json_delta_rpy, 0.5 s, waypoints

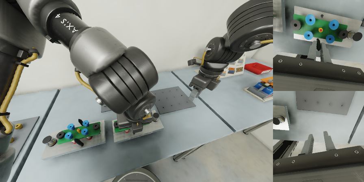R 432 -260 1042, 0 0 -100, 57 -82 0, 30. L 311 15 986, 15 4 -99, 25 -97 0, 13. Base. Head 1 43. Camera 134 1 1351, 73 2 -68, 2 -100 0

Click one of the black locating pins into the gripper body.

{"right": {"position": {"x": -0.3, "y": 0.6, "z": 1.5}, "rotation": {"roll": -0.2, "pitch": -0.3, "yaw": 0.0}}, "left": {"position": {"x": -1.2, "y": 0.5, "z": -5.4}, "rotation": {"roll": -0.1, "pitch": 0.0, "yaw": -0.1}, "grip": 0.00}, "base": {"forward": 0.4, "left": 0.0, "turn_left": -0.1}, "head": {"pan": -0.2, "tilt": 0.0}}
